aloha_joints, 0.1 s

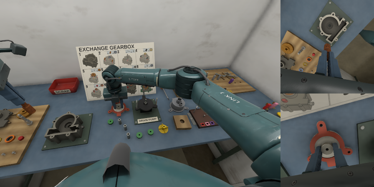R joints 78 -1 -93 61 -98 82 63, 503 50 882, -1 0 -100, 0 -100 0, 27. L joints 107 71 -88 113 -78 103 -22, 391 328 1101, 1 0 -100, -91 -42 -1, 5. Torso joints 423. Base. Head -9 45. Camera 110 -12 1354, 70 -11 -70, -15 -99 0
[1.864, 1.233, -1.545, 1.969, -1.363, 1.805, -0.376, 0.04, 1.368, -0.011, -1.623, 1.073, -1.714, 1.436, 1.101, 0.25, 0.423, 0.000, 0.000, 0.000, -0.149, 0.780]

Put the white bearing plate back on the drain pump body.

[1.865, 1.233, -1.544, 1.969, -1.363, 1.805, -0.375, 0.00, 1.395, -0.005, -1.608, 1.089, -1.699, 1.463, 1.106, 0.00, 0.423, 0.000, 0.000, 0.000, -0.149, 0.780]
